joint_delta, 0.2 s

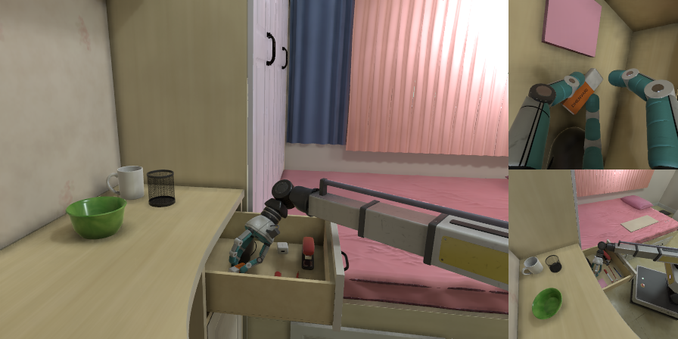R joints -10 142 142 47 -85 -33, 752 306 634, -4 73 -68, 77 46 45, 30, tips 0 -20 151, 25 14 147, -18 9 151. Torso joints 321. Camera -18 810 1147, 78 -57 -25, -58 -81 0

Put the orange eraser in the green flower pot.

R500500500499500500485t500504499i500500500m504496498 T512
